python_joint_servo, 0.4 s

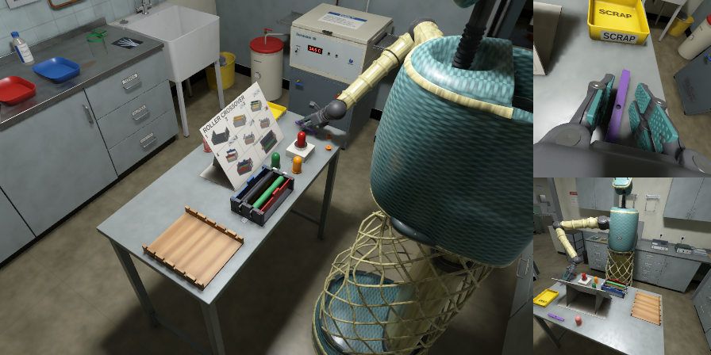R joints 62 80 72 125 1 61 109, 577 -482 41, 68 -28 -68, -39 -92 -1, 34. Torso joints 845. Base. Camera 134 951 1105, 30 -65 -70, -91 -42 0
arm.servo_j([1.079, 1.392, 1.262, 2.182, 0.011, 1.070, 1.905])
arm.gripper.move(0.034)
torso.move(0.845)
base.move(0.000, 0.000, 0.000)

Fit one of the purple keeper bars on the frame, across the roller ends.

arm.servo_j([1.079, 1.390, 1.263, 2.183, 0.014, 1.079, 1.910])
arm.gripper.move(0.000)
